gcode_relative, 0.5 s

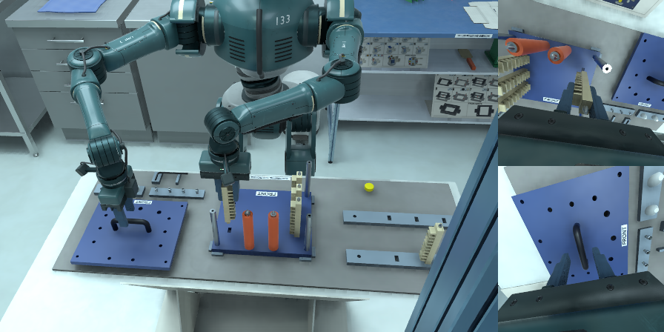R 547 -309 97, 0 0 -100, -100 0 0, 42. L 521 -49 158, 0 0 -100, -1 -100 0, 26. Base. Camera 1233 100 901, -74 -10 -67, -10 99 -4

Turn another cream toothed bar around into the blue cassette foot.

T2 G91 G1 X1.0 Y0.8 Z-20.4 A0.0 B0.0 C0.0 S0.1
